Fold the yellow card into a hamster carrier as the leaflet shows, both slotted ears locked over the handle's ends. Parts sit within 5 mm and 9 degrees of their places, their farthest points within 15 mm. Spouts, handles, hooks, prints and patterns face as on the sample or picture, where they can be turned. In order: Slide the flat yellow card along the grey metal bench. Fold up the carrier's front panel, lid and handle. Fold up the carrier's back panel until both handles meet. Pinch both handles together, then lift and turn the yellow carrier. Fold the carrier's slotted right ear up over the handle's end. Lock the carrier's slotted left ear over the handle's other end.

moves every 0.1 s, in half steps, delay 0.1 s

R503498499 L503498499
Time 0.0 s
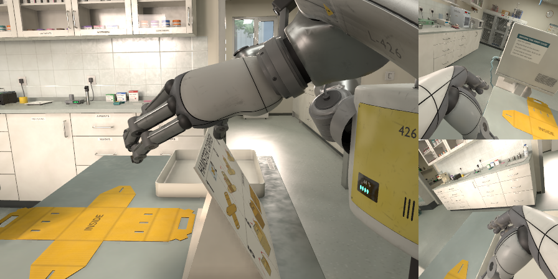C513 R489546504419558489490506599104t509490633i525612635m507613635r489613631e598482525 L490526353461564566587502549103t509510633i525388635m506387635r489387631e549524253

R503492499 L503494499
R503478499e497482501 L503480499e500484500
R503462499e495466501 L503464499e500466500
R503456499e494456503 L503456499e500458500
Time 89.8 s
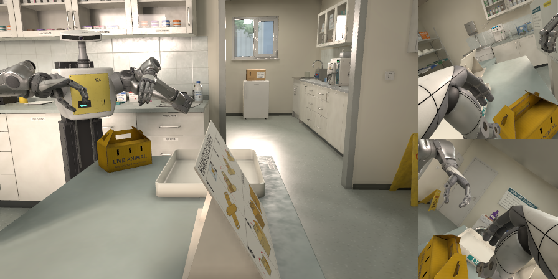C513 R373541569555583508582444512040t514523634i525579635m507579635r489580631e244529591 L425544614480591463470531590040t514478634i525421635m506421635r489420631e462559719

done
